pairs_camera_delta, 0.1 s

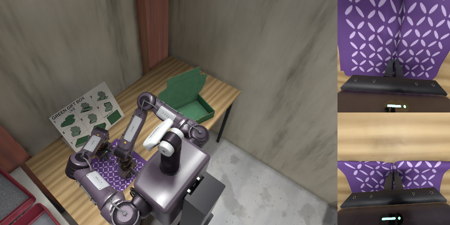R -241 382 1340, -2 63 77, -59 62 -53, 4. L -397 292 1411, -1 64 77, -59 62 -52, 5. Base. Camera 2073, 1 -64 -77

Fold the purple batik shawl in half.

R: position x=+1 y=+1 z=+2 rotation rx=-0.1 ry=+0.3 rz=-0.2 grip=+2 | L: position x=-1 y=+3 z=+2 rotation rx=+0.1 ry=-0.1 rz=+0.0 grip=+2 | base forward=+0 left=+0 turn_left=+0.0
